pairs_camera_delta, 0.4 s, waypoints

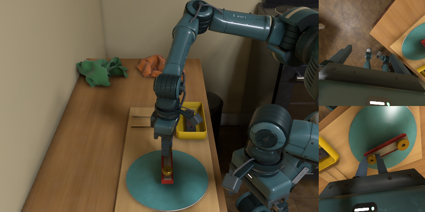R 23 122 991, 0 82 57, -27 55 -79, 25. L 185 207 685, 1 82 57, -44 -50 74, 110. Base. Camera 752, -1 -82 -57

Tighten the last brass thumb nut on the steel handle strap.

R: position x=+0 y=+0 z=+1 rotation rx=-0.3 ry=+44.0 rz=+30.6 grip=-6 | L: position x=+0 y=+0 z=+0 | base forward=+0 left=+0 turn_left=+0.0
